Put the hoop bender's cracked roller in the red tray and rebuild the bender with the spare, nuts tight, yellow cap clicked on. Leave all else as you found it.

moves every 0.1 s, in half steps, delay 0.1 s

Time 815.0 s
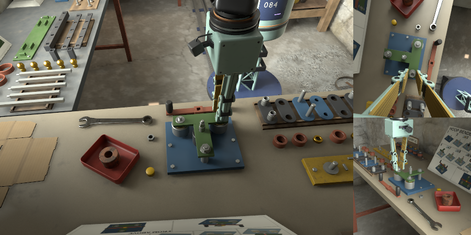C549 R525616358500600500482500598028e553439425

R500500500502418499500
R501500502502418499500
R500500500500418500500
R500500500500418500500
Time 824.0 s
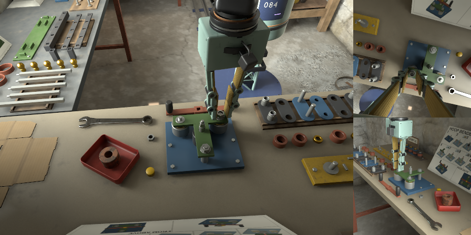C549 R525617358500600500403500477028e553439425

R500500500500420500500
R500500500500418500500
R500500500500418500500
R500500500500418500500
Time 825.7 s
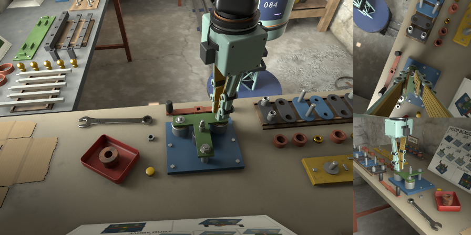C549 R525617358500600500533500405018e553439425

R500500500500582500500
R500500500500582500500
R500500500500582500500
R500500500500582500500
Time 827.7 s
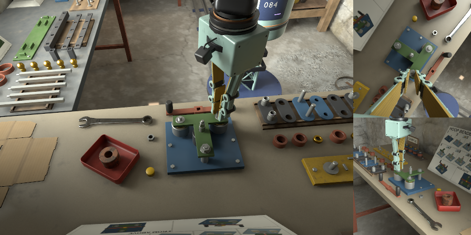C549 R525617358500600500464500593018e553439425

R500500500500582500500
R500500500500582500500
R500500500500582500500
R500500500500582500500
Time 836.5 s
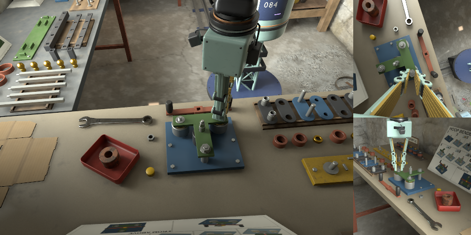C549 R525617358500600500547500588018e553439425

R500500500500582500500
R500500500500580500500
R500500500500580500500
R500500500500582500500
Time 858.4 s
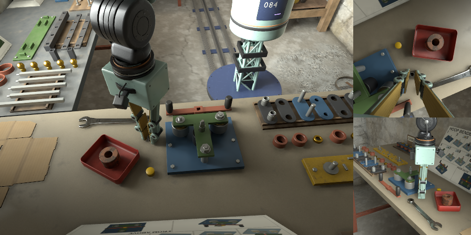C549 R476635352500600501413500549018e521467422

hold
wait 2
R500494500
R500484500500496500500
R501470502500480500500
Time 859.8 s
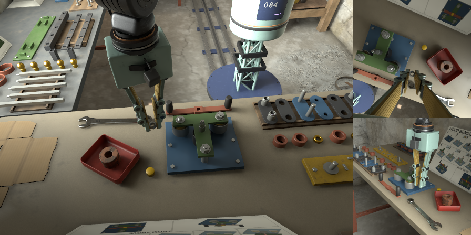C549 R479620353500600500407500463018e526456426

R522474504501420497500
R525480505501418497500
R526480502501418497500
R529482503500420500500
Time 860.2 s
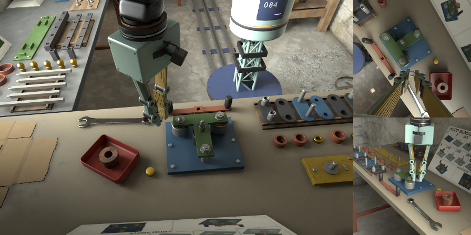C549 R484615354500600500445500416018e530450428

R530484505500420500500
R530484505500418500500
R530484505502418499500
R531488504501418497500
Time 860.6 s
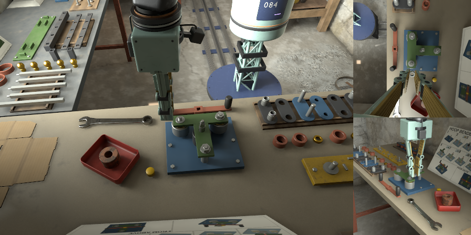C549 R490611355499600500503500400018e534445429

R531494504501418497500
R525508505502420499500
R519520502502426499500
R509526500502452499500
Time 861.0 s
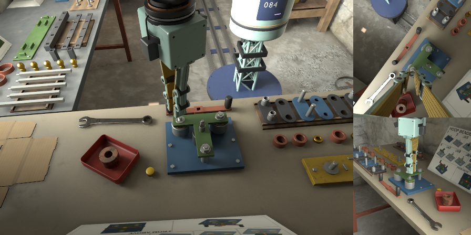C549 R497610356500600500560500420018e538443429

R503520501499480498500
hold
hold
hold
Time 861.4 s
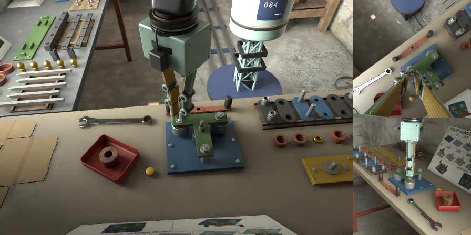C549 R498614356500600500577500436018e537445428

hold
R500506500
R503510501
R502512499
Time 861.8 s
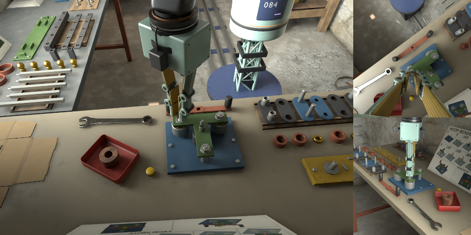C549 R498614356500600500576500436018e537445428

R500508500501498502500
hold
R500504500500500500500
hold
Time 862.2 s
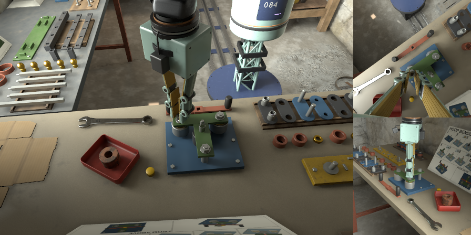C549 R498616356500600500577500436018e537446427

hold
R500504500500534500500
R500504500500566500500
R500504500500580500500
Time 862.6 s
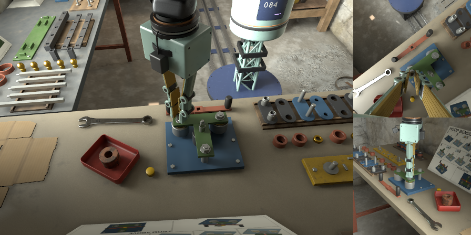C549 R498616356500600500571500429018e537446427

R500504500500582500500
R500504500500582500500
R500504500500580500500
R500504500500582500500
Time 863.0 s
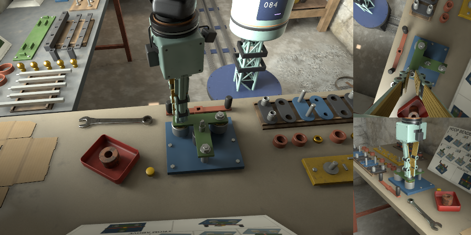C549 R498616356500600500519500402018e537446427

R500504500500582500500
R500504500500582500500
R500504500500582500500
R500504500500580500500
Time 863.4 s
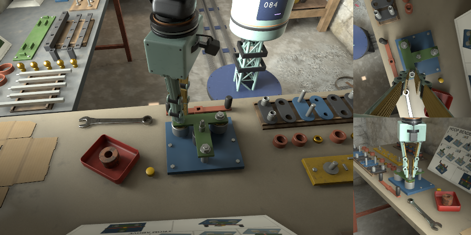C549 R498616356500600500459500409018e537446427

R500504500500580500500
R500504500500582500500
R500504500500582500500
R500504500500582500500
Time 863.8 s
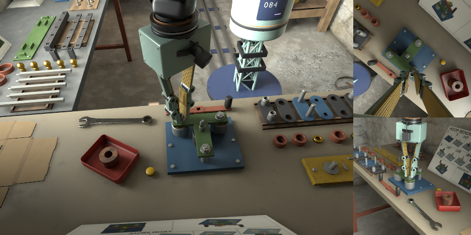C549 R498616356500600500415500448018e537446427

R500504500500582500500
R500504500500582500500
R500504500500580500500
R500504500500580500500
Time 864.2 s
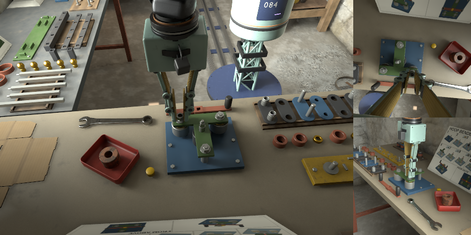C549 R498616356500600500400500505018e537446427

R500504500500582500500
R500504500500582500500
R500504500500582500500
R500504500500582500500
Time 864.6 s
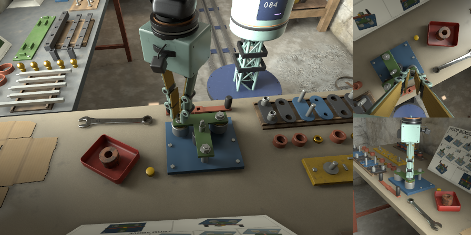C549 R498616356500600500426500567018e537446427

R500504500500582500500
R500504500500580500500
R500504500500580500500
R500504500500582500500
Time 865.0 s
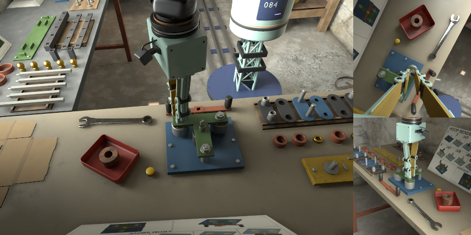C549 R498616356500600500469500595018e537446427

R502504499500582500500
R502504499500580500500
R500504500500582500500
R500504500500582500500
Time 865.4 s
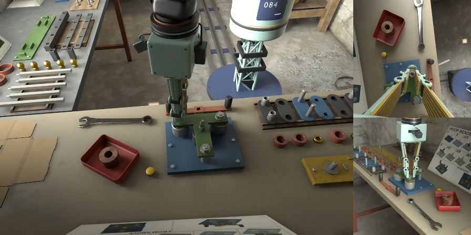C549 R498616356500600500528500596018e537446427

R500504500500582500500
R502504499500580500500
R500504500500582500500
R500504500500582500500
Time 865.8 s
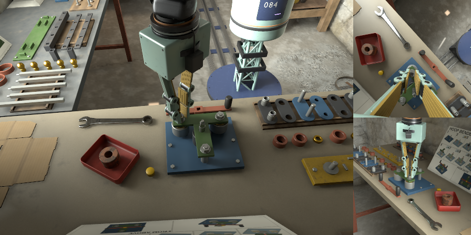C549 R498616356500600500578500563018e537446427

R500504500500582500500
R502504499500582500500
R502504499500582500500
R500504500500576500510
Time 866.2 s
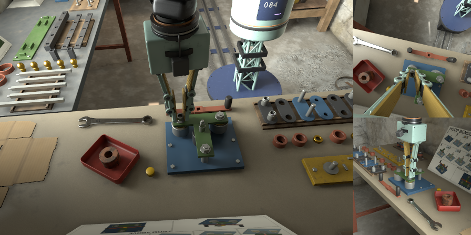C549 R498616356500600500600500507018e537446427

R500504500500550500500
R500504500500522500500
hold
hold
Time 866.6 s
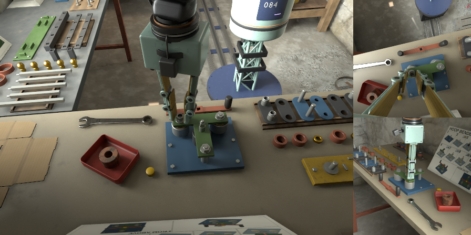C549 R498617356500600501595500470028e537446427

R500498500
hold
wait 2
R500500500500466500500
R500500500500432500500
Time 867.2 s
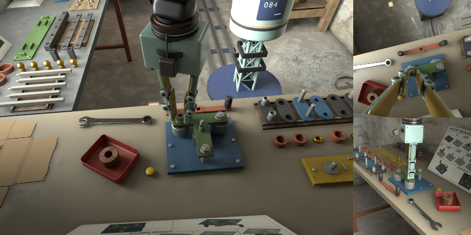C549 R498617356500600500596500472028e537446427

R500500500500418500500
R500500500500416500500
R500500500500418500500
R500500500500418500500
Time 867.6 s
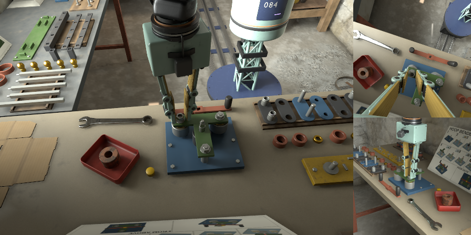C549 R498617356500600500595500532028e537446427

R500500500500418500500
R500500500500418500500
R500500500502418499500
R500500500502418499500
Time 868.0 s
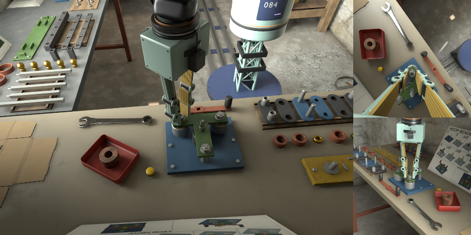C549 R498617356500600500559500581028e537446427

R500500500499418498500
R500500500499418498500
R500500500500420500500
R500500500500420500500
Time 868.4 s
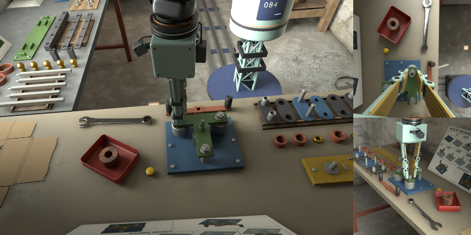C549 R498617356500600500493500600028e537446427

R500498500500418500500
R498500501500418500500
R500500500500418500500
R500500500500418500500
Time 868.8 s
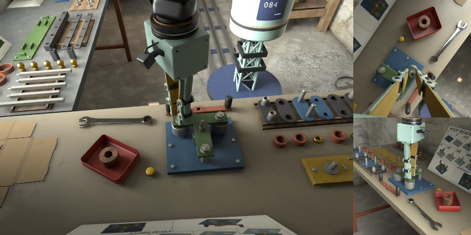C549 R498617356500600500443500582028e537446427

R500500500500418500500
R500500500500418500500
R500500500500420500500
R500500500500418500500
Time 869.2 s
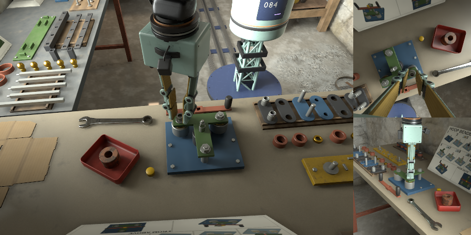C549 R498616356500600500406500534028e537446427

R500500500500418500500
R500500500500418500500
R500500500500418500500
R500500500500418500500
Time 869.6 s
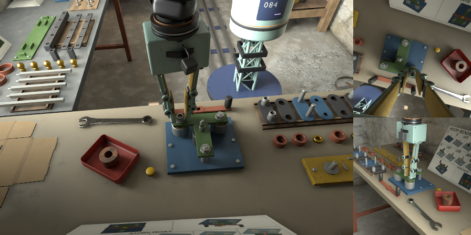C549 R498616356500600500404500473028e537446427

R500500500500420500500
R500498500500418500500
R500500500500418500500
R500500500500418500500
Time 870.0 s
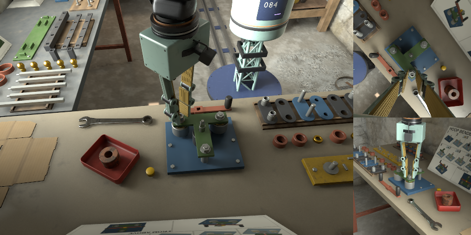C549 R498616356500600500443500418028e537446427

R500500500500418500500
R500500500500418500500
R500500500500420500500
R500500500500428500472
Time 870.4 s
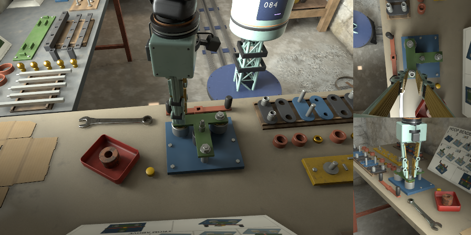C549 R498616356500600500501500400028e537446427

R500500500500456500500
R500500500500484500500
hold
hold
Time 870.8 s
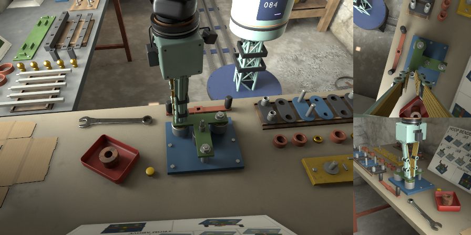C549 R498616356500600500522500402018e537446427

hold
hold
R500500500500534500500
R500500500500568500500
R500500500500582500500
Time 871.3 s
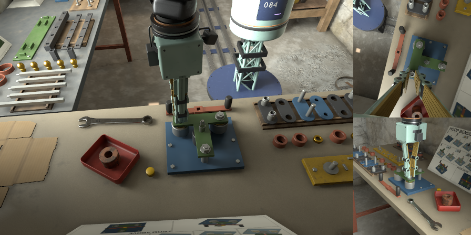C549 R498616356500600500504500400018e537446427

R500500500500582500500
R500500500500582500500
R500500500500582500500
R500500500500582500500
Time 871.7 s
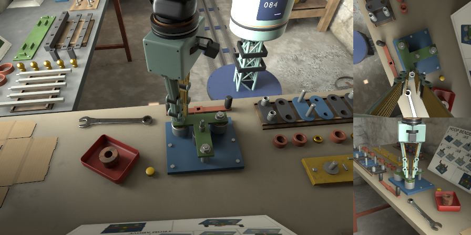C549 R498616356500600500452500412018e537446427

R500500500500582500500
R500500500500582500500
R500500500500582500500
R500500500500582500500
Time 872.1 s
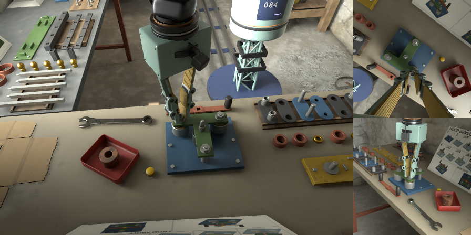C549 R498616356500600500410500456018e537446427

R500500500500582500500
R500500500500582500500
R500500500500582500500
R500500500500580500500
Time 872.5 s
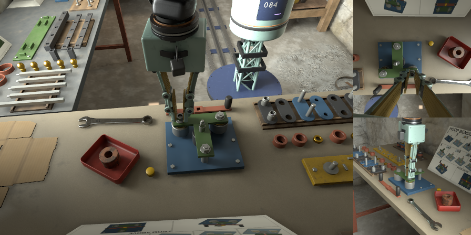C549 R498616356500600500401500517018e537446427

R500500500500580500500
R500500500500582500500
R500500500500582500500
R500500500500582500500
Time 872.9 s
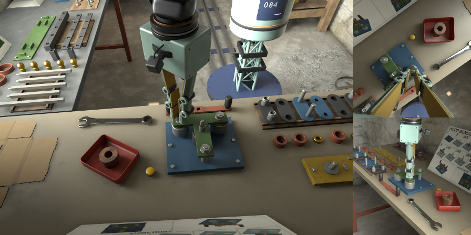C549 R498617356500600500429500570018e537446427

R500500500500582500500
R500500500500582500500
R500500500500580500500
R500500500500582500500
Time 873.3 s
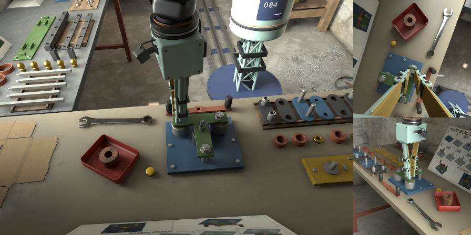C549 R498617356500600500483500599018e537446427

R500500500500582500500
R500500500500582500500
R500500500500582500500
R500500500500582500500
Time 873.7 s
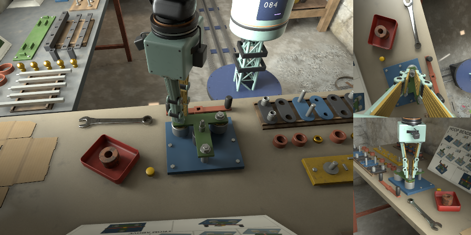C549 R498617356500600500543500590018e537446427

R500500500500582500500
R500500500500582500500
R500500500500580500500
R500500500500582500500
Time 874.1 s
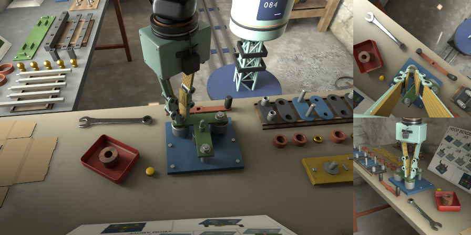C549 R498617356500600500591500542018e537446427

R500500500500582500500
R500500500500582500500
R500500500500572500510
R500500500500544500500
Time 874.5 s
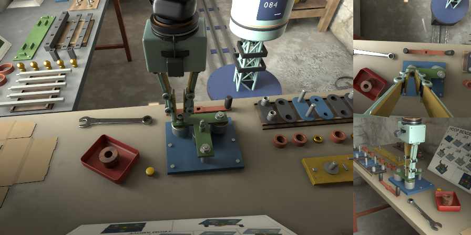C549 R498617356500600500599500489018e537446427

R500500500500516500500
hold
hold
hold
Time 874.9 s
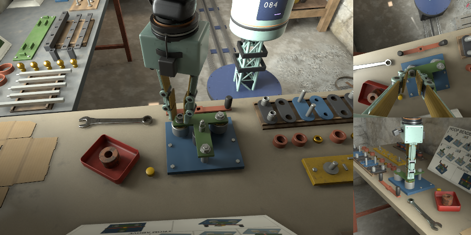C549 R498617356500600500595500469028e537446427

hold
R500500500500466500500
R500500500500432500500
R500500500500418500500
R500500500500418500500
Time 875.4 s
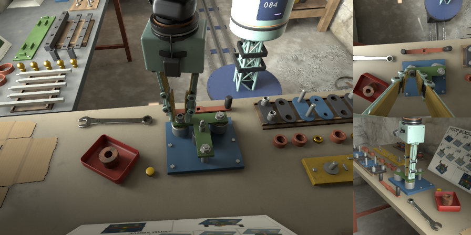C549 R498617356500600500600500494028e537446427

R500500500500418500500
R500500500500418500500
R500500500500418500500
R500500500500418500500
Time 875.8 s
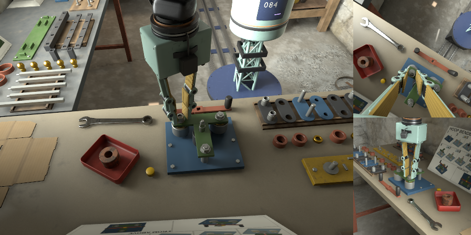C549 R498617356500600500585500553028e537446427

R500500500500418500500
R500500500500418500500
R500500500500418500500
R500500500500418500500
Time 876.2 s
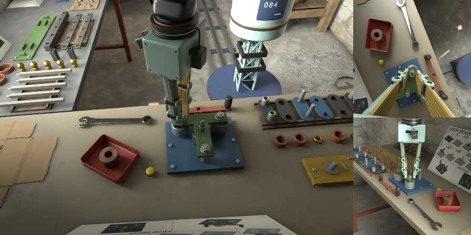C549 R498617356500600500531500595028e537446427

R500500500502418499500
R500500500502420499500
R500500500500420500500
R500500500500418500500
